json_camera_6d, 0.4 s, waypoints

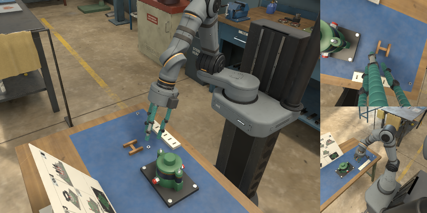R -34 106 961, -26 89 36, -96 -20 -20, 48. Base. Camera 1580, 2 -81 -59
{"arm": {"position": [-0.034, 0.106, 0.961], "rotation": [0.111, 0.403, -0.908, -0.958, -0.199, -0.205], "gripper": 0.048}, "base": [0.000, 0.000, 0.000]}

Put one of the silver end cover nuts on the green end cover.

{"arm": {"position": [-0.036, 0.111, 0.964], "rotation": [0.110, 0.407, -0.907, -0.958, -0.201, -0.206], "gripper": 0.048}, "base": [0.000, 0.001, 0.000]}
